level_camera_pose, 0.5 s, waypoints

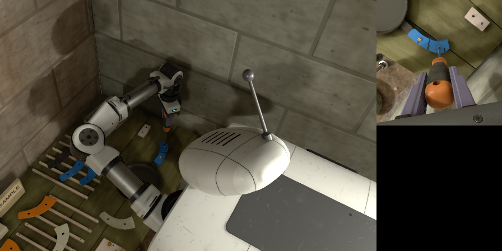R 13 1052 929, -1 100 0, -39 -1 92, 30. Base. Camera 1237, 7 76 65, 100 -9 0
R503763482499600500461499592030 B500500500

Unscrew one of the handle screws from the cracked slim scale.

R503763482499600500400499503021
